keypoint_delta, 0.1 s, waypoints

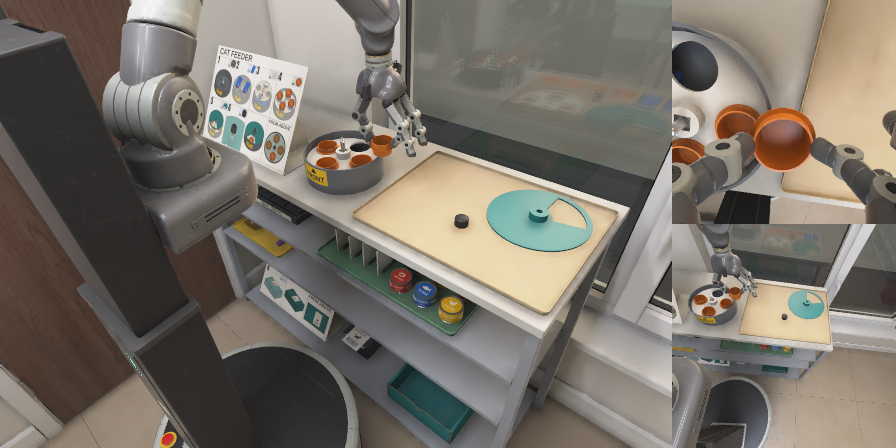R 68 508 958, 2 100 -2, 82 -2 -57, 48, tips 0 -38 176, 30 95 176, 0 34 178, -30 95 176. Base. Camera 649, -6 63 78, 100 9 0

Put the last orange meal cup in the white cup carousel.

R457501585511500487490501514t500511498i500501500m500484496r500500500 B500500500
